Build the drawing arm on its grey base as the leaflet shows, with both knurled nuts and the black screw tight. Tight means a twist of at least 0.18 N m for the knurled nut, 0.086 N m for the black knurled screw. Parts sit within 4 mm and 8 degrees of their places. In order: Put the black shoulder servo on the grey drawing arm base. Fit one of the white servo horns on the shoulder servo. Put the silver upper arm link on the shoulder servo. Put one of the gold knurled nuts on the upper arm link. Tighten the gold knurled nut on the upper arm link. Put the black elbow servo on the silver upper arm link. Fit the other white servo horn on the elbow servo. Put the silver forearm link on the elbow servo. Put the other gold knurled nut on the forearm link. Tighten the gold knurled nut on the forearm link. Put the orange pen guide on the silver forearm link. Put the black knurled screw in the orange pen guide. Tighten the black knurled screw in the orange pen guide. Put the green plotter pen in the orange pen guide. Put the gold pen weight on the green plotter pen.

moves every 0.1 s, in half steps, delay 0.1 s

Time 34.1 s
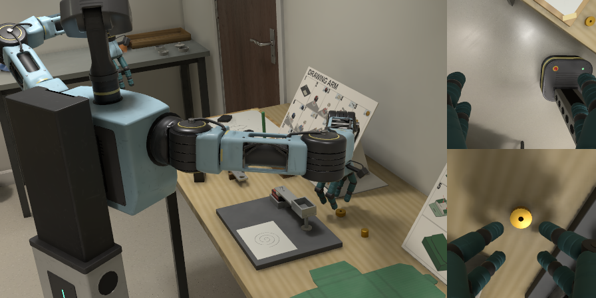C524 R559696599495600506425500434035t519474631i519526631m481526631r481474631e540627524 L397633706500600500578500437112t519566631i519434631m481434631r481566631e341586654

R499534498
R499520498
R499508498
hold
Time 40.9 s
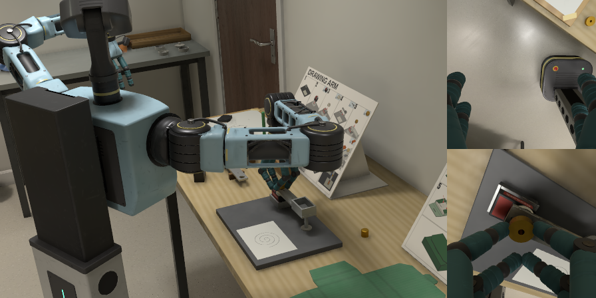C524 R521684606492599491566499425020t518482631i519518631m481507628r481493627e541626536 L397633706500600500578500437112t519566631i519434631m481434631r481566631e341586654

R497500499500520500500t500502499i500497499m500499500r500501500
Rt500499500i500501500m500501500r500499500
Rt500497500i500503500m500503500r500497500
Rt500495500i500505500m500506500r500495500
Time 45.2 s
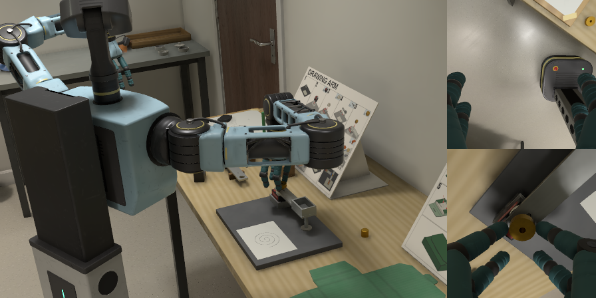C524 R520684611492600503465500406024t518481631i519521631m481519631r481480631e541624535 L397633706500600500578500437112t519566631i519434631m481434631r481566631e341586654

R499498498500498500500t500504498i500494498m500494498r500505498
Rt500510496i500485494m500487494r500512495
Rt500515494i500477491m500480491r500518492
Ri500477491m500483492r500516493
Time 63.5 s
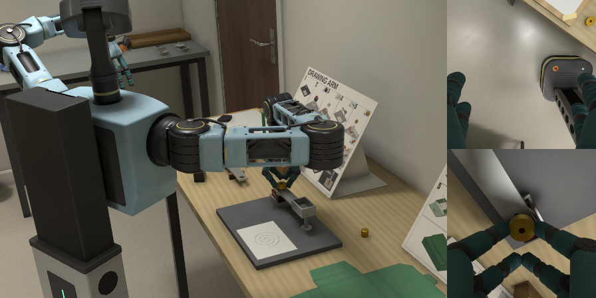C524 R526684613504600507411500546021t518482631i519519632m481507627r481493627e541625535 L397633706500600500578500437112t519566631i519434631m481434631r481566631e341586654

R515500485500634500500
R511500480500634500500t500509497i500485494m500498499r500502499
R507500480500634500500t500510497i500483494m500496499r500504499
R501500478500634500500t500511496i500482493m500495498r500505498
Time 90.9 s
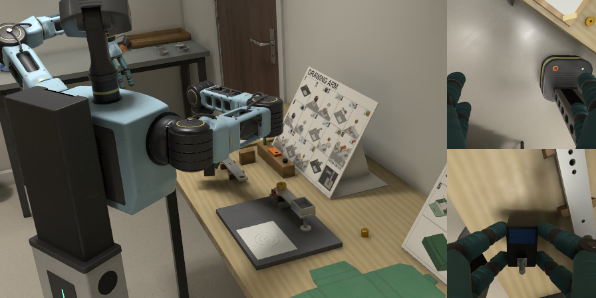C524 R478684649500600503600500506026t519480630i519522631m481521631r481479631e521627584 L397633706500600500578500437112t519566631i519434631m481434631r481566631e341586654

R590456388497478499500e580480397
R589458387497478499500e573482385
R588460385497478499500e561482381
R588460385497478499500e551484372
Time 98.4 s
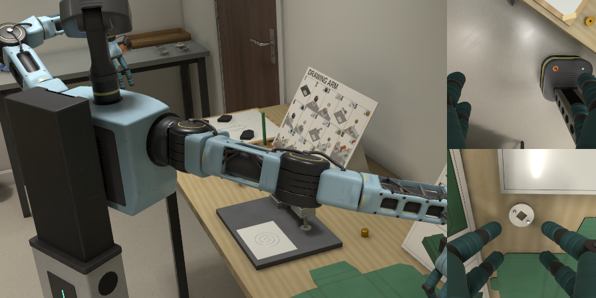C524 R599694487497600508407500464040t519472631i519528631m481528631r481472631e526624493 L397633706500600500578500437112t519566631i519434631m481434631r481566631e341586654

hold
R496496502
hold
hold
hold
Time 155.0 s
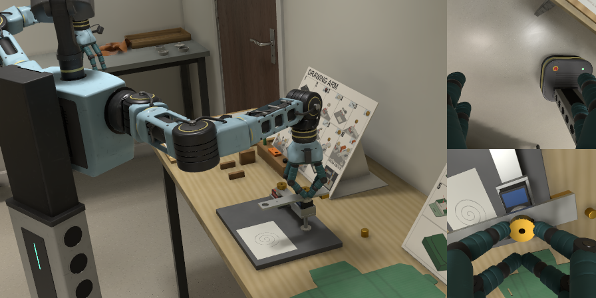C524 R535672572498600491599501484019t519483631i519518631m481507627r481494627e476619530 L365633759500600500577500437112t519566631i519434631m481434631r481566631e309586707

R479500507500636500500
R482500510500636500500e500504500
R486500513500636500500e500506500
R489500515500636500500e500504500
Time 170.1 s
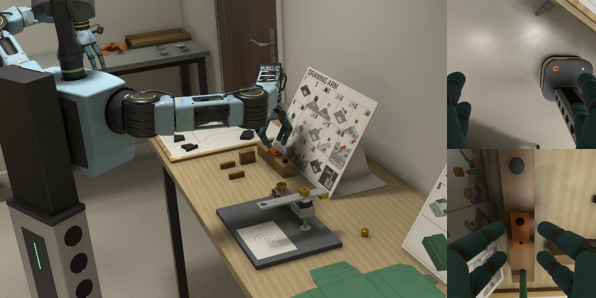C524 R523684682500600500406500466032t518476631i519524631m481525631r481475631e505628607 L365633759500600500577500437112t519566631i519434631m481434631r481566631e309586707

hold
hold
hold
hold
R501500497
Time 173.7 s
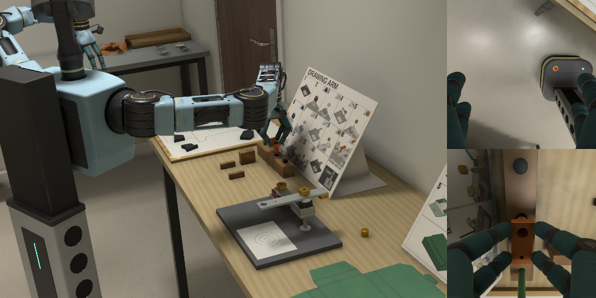C524 R524683682500600500406500466020t518483630i519520631m481518631r481482630e505628607 L365633759500600500577500437112t519566631i519434631m481434631r481566631e309586707

R497484473501510502500
R491468443501522502500
R487460408500538500500
R485464381500550500500e512484384
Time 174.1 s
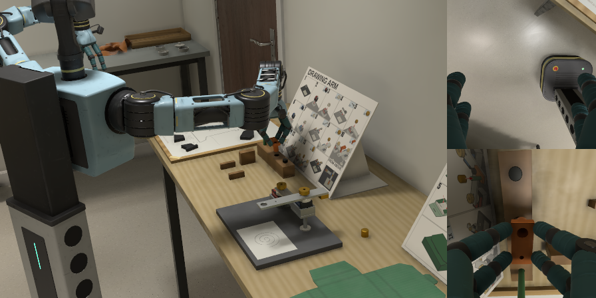C524 R522679674500600501403501477020t518483630i519520631m481518631r481482630e507627598 L365633759500600500577500437112t519566631i519434631m481434631r481566631e309586707

R483470366501556502500e503482368
R482472360499556503500
R484472359500556504500
R484470359497554503500
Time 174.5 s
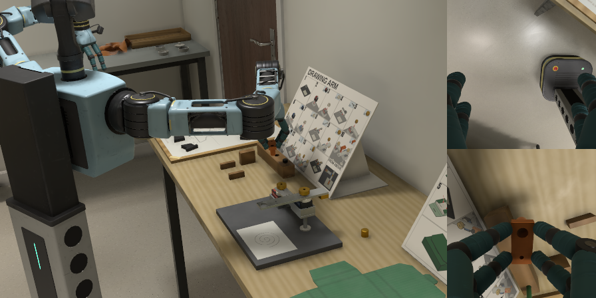C524 R520674653501600502400501507020t518483630i519520631m481518631r481482630e507624573 L365633759500600500577500437112t519566631i519434631m481434631r481566631e309586707

R485470357497554503500
R485468357497552503500
R486468358499552503500t500503500i500493498
R486468358499552503500
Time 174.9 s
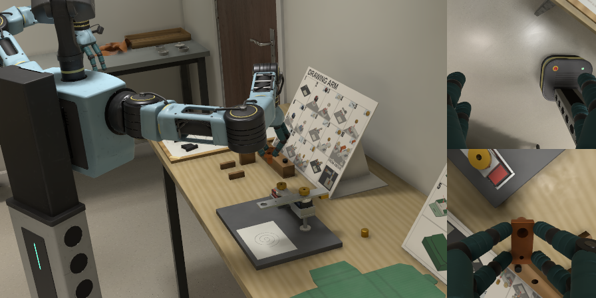C524 R518669628501600502408500539020t518483630i519520631m481518631r481482630e497622550 L365633759500600500577500437112t519566631i519434631m481434631r481566631e309586707

R486472358499552503500
R486474358499554503500
R486476358499554503500
R488480358499554503500e389500427
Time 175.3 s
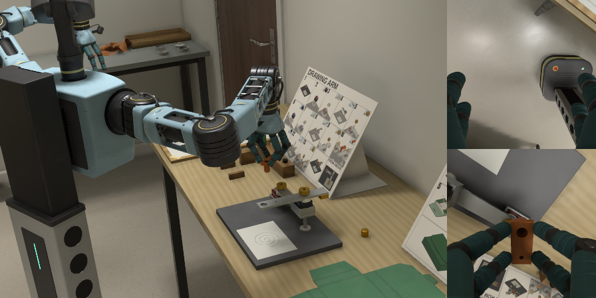C524 R516664603501600502425499566020t518483631i519519631m481518631r481482630e479619532 L365633759500600500577500437112t519566631i519434631m481434631r481566631e309586707

R490486357499554503500
R489494361499554503500
R489506376498548501500
R490514400498538501500
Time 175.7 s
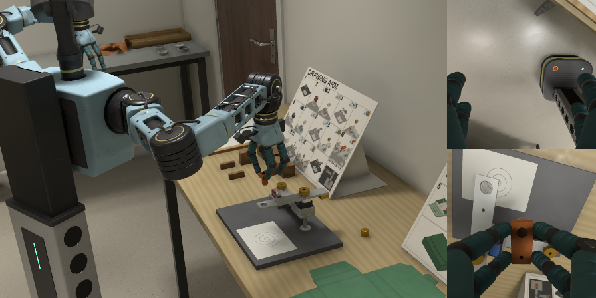C524 R514662576501600503454498589020t518483631i519519631m481518631r481482630e459620523 L365633759500600500577500437112t519566631i519434631m481434631r481566631e309586707

R495514437498524501500
hold
hold
R499500498
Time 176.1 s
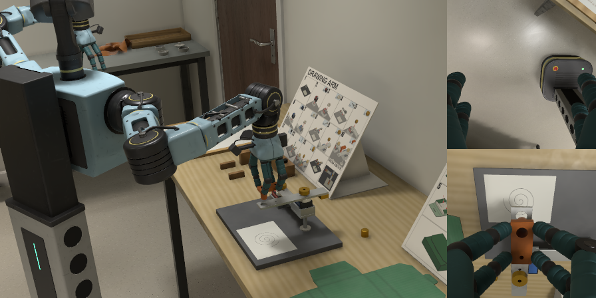C524 R513664568501600502464498593020t518483631i519519631m481518631r481482630e453619521 L365633759500600500577500437112t519566631i519434631m481434631r481566631e309586707

hold
R497502499
R497510499498500501500e505506502
R498520501496502502500
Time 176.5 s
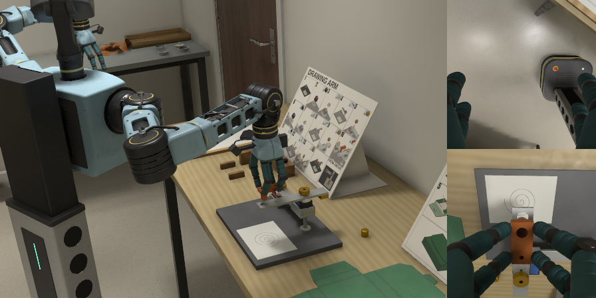C524 R513664568501600501464499593020t518483631i519519631m481518631r481482630e453619521 L365633759500600500577500437112t519566631i519434631m481434631r481566631e309586707

R498522501
R500516500
R500512500
R499512498
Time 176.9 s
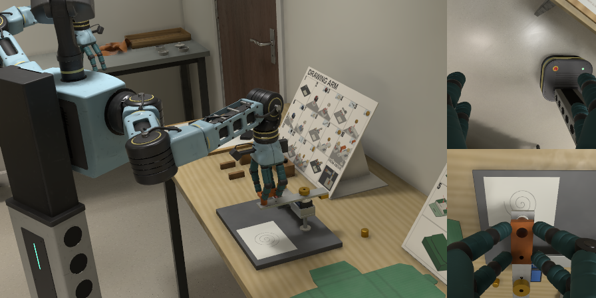C524 R513668568500600500464500593020t518483631i519519631m481518631r481482630e453620521 L365633759500600500577500437112t519566631i519434631m481434631r481566631e309586707

R497516499
R497520499
R500522500
R499520498
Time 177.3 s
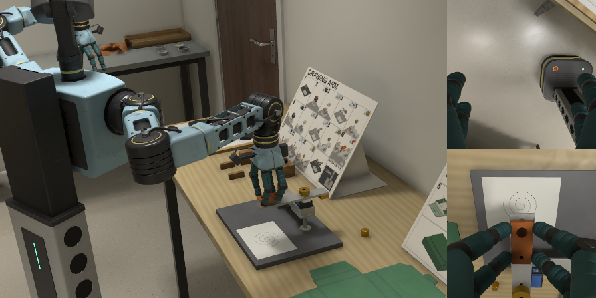C524 R513671568500600500464500593020t518483631i519519631m481518631r481482630e453620521 L365633759500600500577500437112t519566631i519434631m481434631r481566631e309586707

R499514498
hold
hold
hold
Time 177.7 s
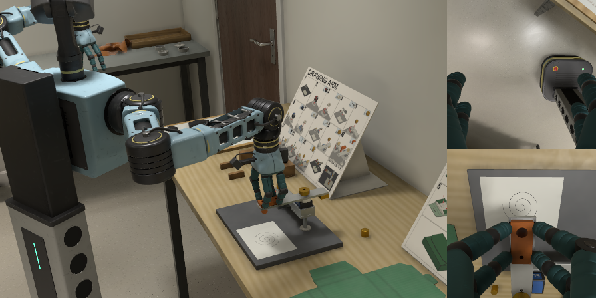C524 R513673568500600500464500593021t518482632i519520631m481519631r481481631e453620521 L365633759500600500577500437112t519566631i519434631m481434631r481566631e309586707

Ri500496499m500496499r500503499
Rt500501500i500499500m500499500r500501500
Rt500499500i500501500m500501500r500499500
Rt500497500i500503500m500503500r500497500
Rt500495500i500505500m500505500r500495500
Ri500504500
Rt500496500i500501500m500502500r500499500
Rr500499500
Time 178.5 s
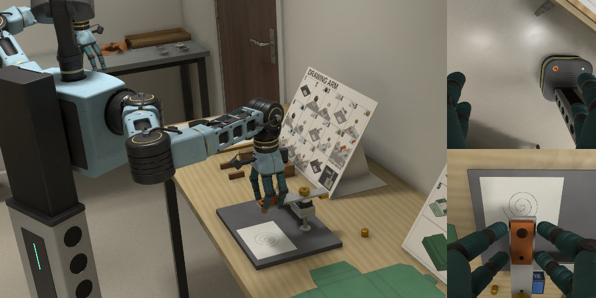C524 R513673568500600500464500593031t518477632i519524631m481523631r481477631e453620521 L365633759500600500577500437112t519566631i519434631m481434631r481566631e309586707

hold
Rt500500499
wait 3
R500478511500494500500
R500458526500484500500t500504500i500497500m500497500r500504500
R504456561501464497500t500505499i500492498m500492498r500508498
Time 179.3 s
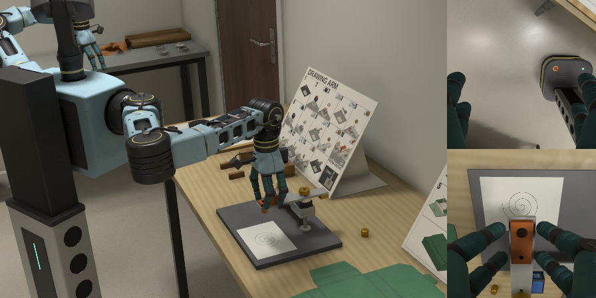C524 R513671569500600500463500593030t518476631i519523631m481523631r481476631e454619522 L365633759500600500577500437112t519566631i519434631m481434631r481566631e309586707

R508468596501446497500t500503500i500497500m500497500r500503500e576506520
R513484625503432497500t500505499i500491498m500490498r500509498e602506537
R516494636503428497500t500498501i500501501m500501501r500498501e616506553
R517506643504428498500t500499501i500502501m500503501r500498501
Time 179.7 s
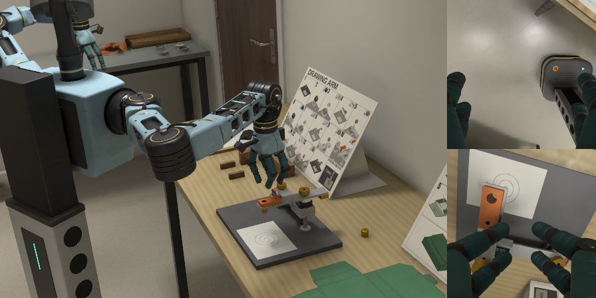C524 R516666590501600501430500571018t518482630i519516630m481515630r481484630e471620527 L365633759500600500577500437112t519566631i519434631m481434631r481566631e309586707

R518512646504432498500m500505501
R518520646506438498500
R518526646506444498500
R520530646506446498500i500501500
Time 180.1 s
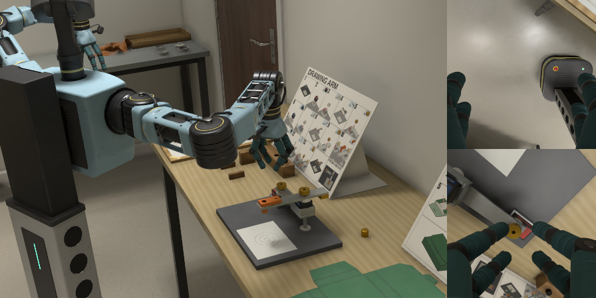C524 R519669616501600503408500538023t518480631i519519631m481520631r481480631e491621543 L365633759500600500577500437112t519566631i519434631m481434631r481566631e309586707

R522532645506446498500
R524534644506444498500
R524534644506442498500e555514626
R527532643506440498500
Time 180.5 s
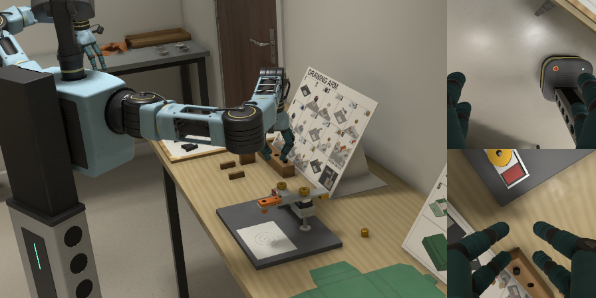C524 R523675642499600505400499504024t518480631i519520631m481520631r481480631e504624566 L365633759500600500577500437112t519566631i519434631m481434631r481566631e309586707

R528530638507438497500
R524538620506444498500
R520544594506454498500
R512532555506472498500
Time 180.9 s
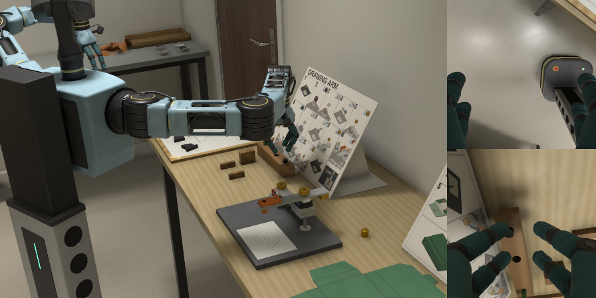C524 R527681663497600506404499473024t518480631i519520631m481520631r481480631e508627587 L365633759500600500577500437112t519566631i519434631m481434631r481566631e309586707

hold
hold
hold
R501500497
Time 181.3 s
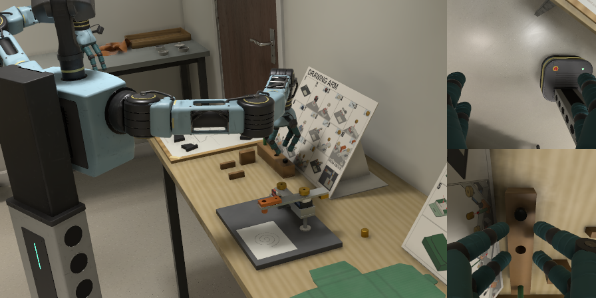C524 R528684668497600508407500465024t518480631i519520631m481520631r481480631e508627590 L365633759500600500577500437112t519566631i519434631m481434631r481566631e309586707

R501504497500500500500
R501518497
R502534495
R500540496
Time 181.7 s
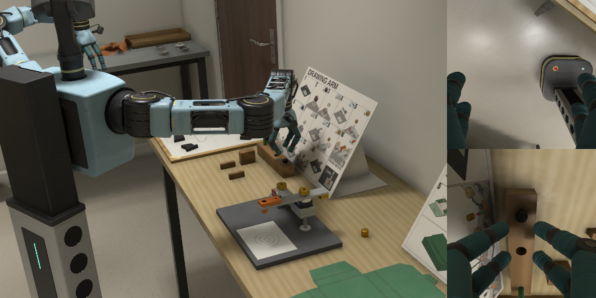C524 R529685668497600508407500464024t518480631i519520631m481520631r481480631e508628590 L365633759500600500577500437112t519566631i519434631m481434631r481566631e309586707

R500536496
R499520498
hold
R499502498
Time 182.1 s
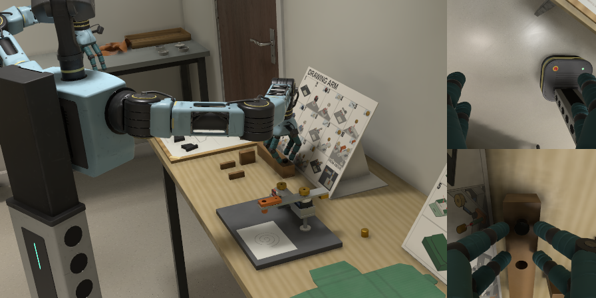C524 R529691668497600508407500464024t518480631i519520631m481520631r481480631e508630590 L365633759500600500577500437112t519566631i519434631m481434631r481566631e309586707

Rt500505500i500495500m500495500r500505500
hold
Rt500505500i500495500m500495500
Rt500501499i500500499m500495500r500505500
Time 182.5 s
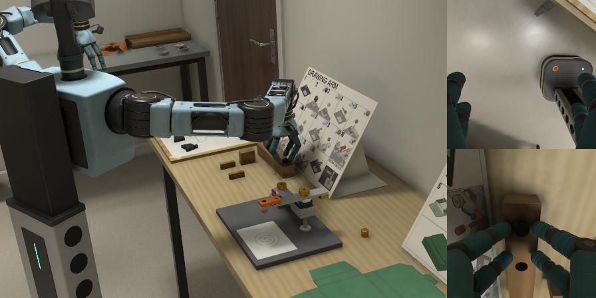C524 R529691667497600508407500464021t518482632i519519632m481517631r481484631e508630590 L365633759500600500577500437112t519566631i519434631m481434631r481566631e309586707

Rt500504499i500494498m500496499r500503499
Rt500507497i500490496m500493497r500507497
Rt500507498i500490497m500494497r500506497
Ri500492498m500495498r500505498
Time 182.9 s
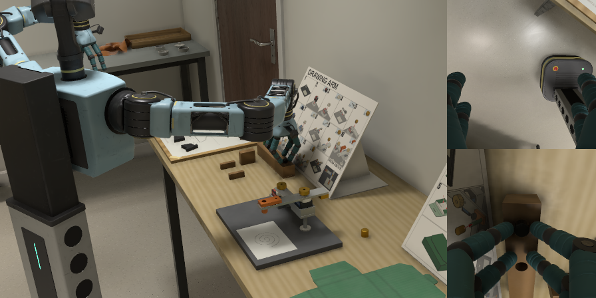C524 R529692668497600508407500464012t518486630i519515630m481511630r481489629e508630590 L365633759500600500577500437112t519566631i519434631m481434631r481566631e309586707

Ri500493498
hold
hold
R498476496
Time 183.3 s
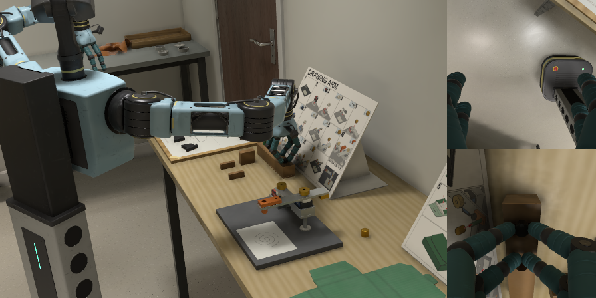C524 R529691667497600508407500464011t518486630i519514630m481508628r481492628e508630590 L365633759500600500577500437112t519566631i519434631m481434631r481566631e309586707

R498454490
R493444464e502472462
R488450431e498476434
R484458394e490478400
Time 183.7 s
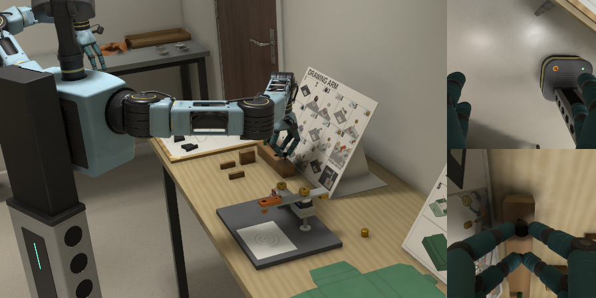C524 R528682660498600508406501465011t518486630i519514630m481508628r481492628e508626584 L365633759500600500577500437112t519566631i519434631m481434631r481566631e309586707

R480464370
R482466358
R483464355
R483462355
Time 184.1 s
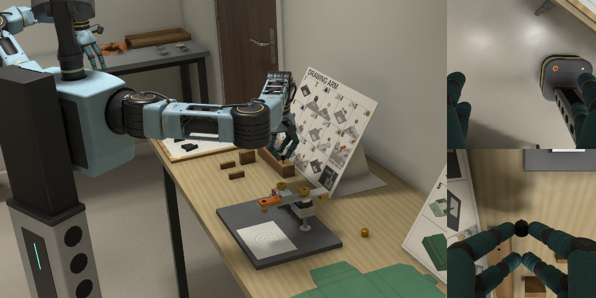C524 R525676635498600509406501465011t518486630i519514630m481508628r481492628e502623561 L365633759500600500577500437112t519566631i519434631m481434631r481566631e309586707

R483460355
R483458355
R483458355
R481462356e406492410
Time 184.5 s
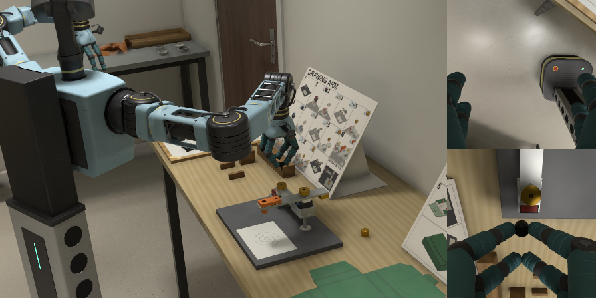C524 R522669610498600509406501465011t518486630i519514630m481508628r481492628e488620540 L365633759500600500577500437112t519566631i519434631m481434631r481566631e309586707

R478464355498502501500e399500421
R476468356
R475474359
R475486374
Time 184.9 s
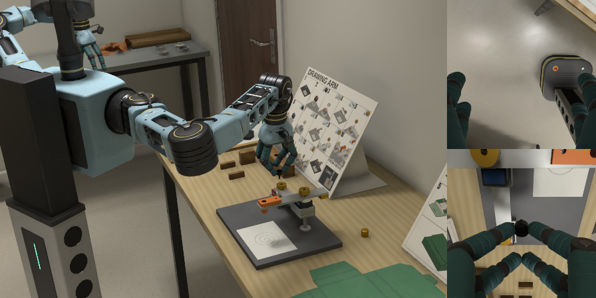C524 R519664588498600509406501466011t518486630i519514630m481508628r481492628e469620526 L365633759500600500577500437112t519566631i519434631m481434631r481566631e309586707

R480498396
R485504435
hold
hold
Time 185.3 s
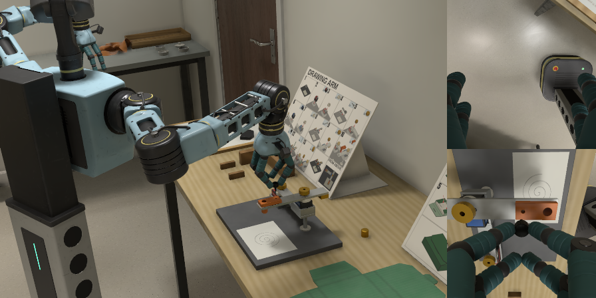C524 R516663574498600509406501465011t518486630i519514630m481508628r481492628e458620522 L365633759500600500577500437112t519566631i519434631m481434631r481566631e309586707

hold
R499498498498500501500
R499498498
hold
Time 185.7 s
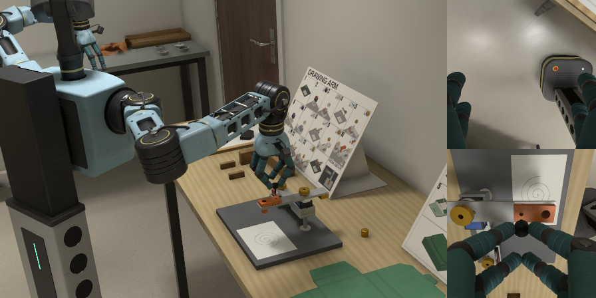C524 R516663574497600508406500465011t518486630i519514630m481508628r481492628e458620522 L365633759500600500577500437112t519566631i519434631m481434631r481566631e309586707

R499502498
R500512496498500501500
R502520495496500502500
R500522496
R499518498
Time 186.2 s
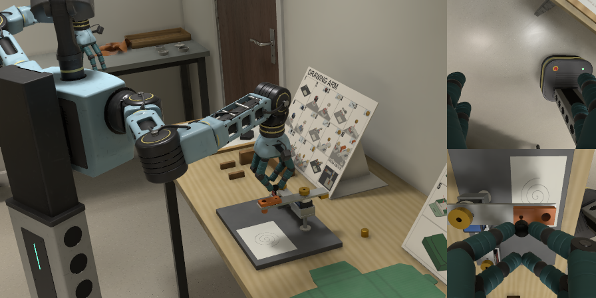C524 R516666573497600506406499465011t518486630i519514630m481508628r481492628e459619523 L365633759500600500577500437112t519566631i519434631m481434631r481566631e309586707

R497514499
R499512498
R499510498
R499510498
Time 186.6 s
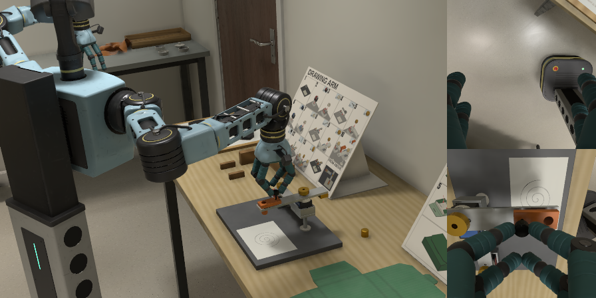C524 R516669573496600506406499465011t518487630i519514630m481508628r481492628e458619523 L365633759500600500577500437112t519566631i519434631m481434631r481566631e309586707

R500508500
hold
hold
hold
